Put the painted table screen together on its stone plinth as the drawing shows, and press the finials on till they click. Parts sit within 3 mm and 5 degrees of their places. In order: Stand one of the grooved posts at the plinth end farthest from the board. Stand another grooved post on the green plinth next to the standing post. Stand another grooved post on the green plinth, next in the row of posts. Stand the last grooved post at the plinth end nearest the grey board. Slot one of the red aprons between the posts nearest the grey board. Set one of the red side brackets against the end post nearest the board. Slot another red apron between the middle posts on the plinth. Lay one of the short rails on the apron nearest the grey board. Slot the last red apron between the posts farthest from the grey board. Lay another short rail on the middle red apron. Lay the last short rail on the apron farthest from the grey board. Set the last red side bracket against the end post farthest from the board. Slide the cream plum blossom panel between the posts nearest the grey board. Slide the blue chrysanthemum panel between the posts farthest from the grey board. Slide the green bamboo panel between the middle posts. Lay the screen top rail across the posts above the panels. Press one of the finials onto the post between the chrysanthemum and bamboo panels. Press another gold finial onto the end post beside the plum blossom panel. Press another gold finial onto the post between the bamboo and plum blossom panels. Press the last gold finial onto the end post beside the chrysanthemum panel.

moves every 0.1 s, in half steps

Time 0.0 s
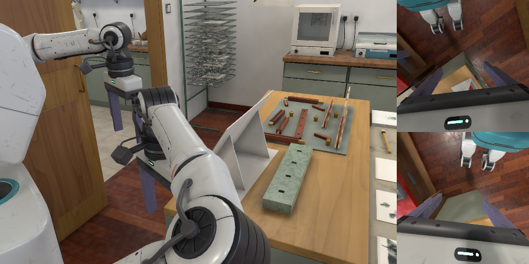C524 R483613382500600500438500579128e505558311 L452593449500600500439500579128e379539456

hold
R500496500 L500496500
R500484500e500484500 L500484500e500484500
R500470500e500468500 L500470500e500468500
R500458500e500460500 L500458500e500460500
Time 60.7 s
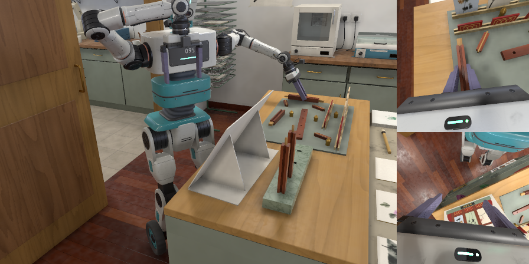C524 R485584557500600500587500549128e411529544 L651654694546586477455500411023e555574741

L494450475507484515500
L493474465510478521500
L492484459510474523500
L490484459508472525500
L488482457506472525500e560502466
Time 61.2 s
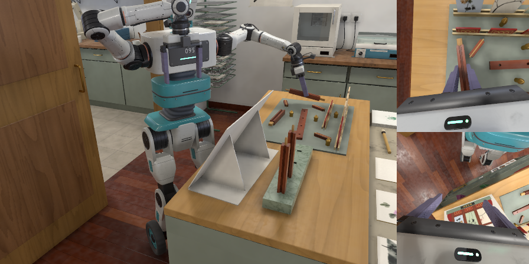C524 R485584557500600500587500549128e411529544 L648647684530595493476500403023e568566735

L486482454506474525500
L485482452503474526500
L483482452503474526500
L481480448501474526500
L479480446499472526500
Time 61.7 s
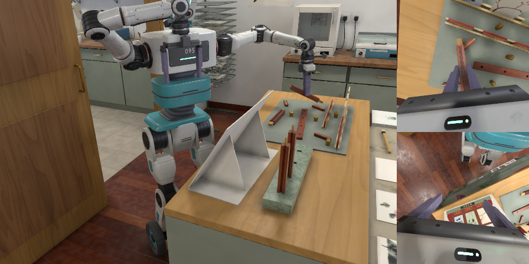C524 R485584557500600500587500549128e411529545 L644642670506600500502500400023e584568723

L478478441497472526500
L474478439497474526500
L470476435497474526500
L469474429496474524500
L464472422492474523500
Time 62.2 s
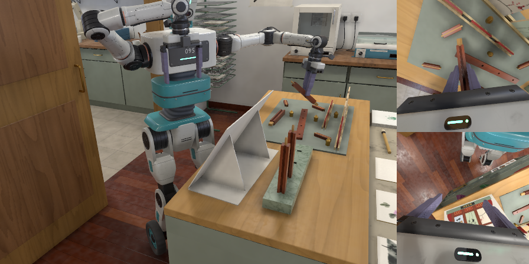C524 R485584557500600500587500549128e411529545 L636635652482598495528500404023e595569711

L456472415491474525500
L449470410492476523500
L445470408492480519500
L439472409493484513500
L437474411493488509500
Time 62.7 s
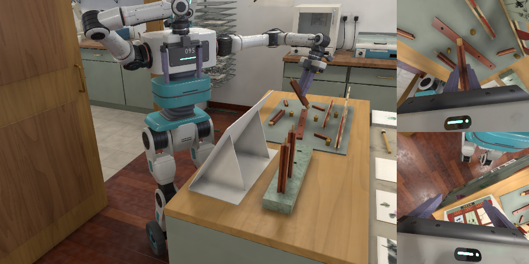C524 R485584557500600500587500549128e411529545 L622628630468593484545500411023e600571701

L436476413493490509500
L436480413495492508500
L441486408495492508500
L447488402493490509500
L454490401493486511500e517500447
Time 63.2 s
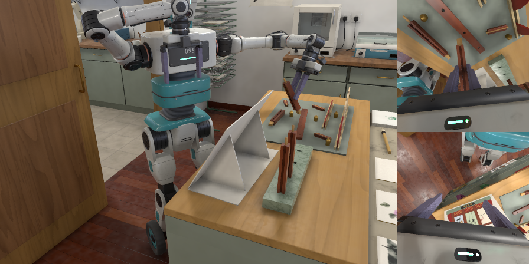C524 R485584557500600500587500549128e411529545 L606623604463590477553500415023e605572690

L458494397491486513500e516500445
L462496394489484513500e512502443
L466498394489482513500
L471498393489482513500
L473500391487482513500
